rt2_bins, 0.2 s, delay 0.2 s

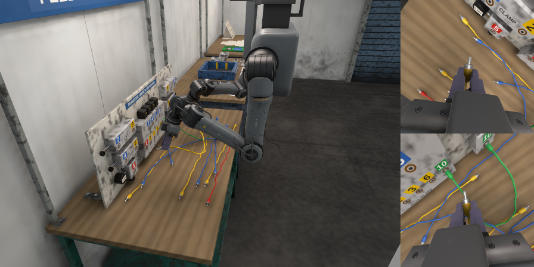R 454 -119 200, 45 -25 -86, -48 -88 0, 14. L 427 303 234, 33 19 -92, 48 -88 0, 14. Base. Camera 37 1250 871, 20 -85 -49, -97 -22 -2

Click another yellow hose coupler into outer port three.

0 131 114 129 128 127 147 255 131 91 128 127 129 110 255 128 128 128
